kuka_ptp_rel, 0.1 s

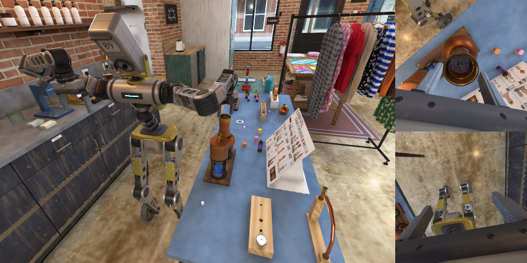R joints 133 41 -94 114 -50 99 -106, 315 -134 436, 0 0 -100, 0 -100 0, 110. L joints 102 37 68 135 69 90 44, -28 452 295, -7 -5 -100, -63 78 1, 66. Torso joints 452. Base. Camera 909 559 751, -82 -23 -51, -25 97 -4

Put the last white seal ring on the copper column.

L: PTP_REL {A1 0.25, A2 0.12, A3 -1.81, A4 -0.53, A5 -1.27, A6 1.14, A7 -0.08}
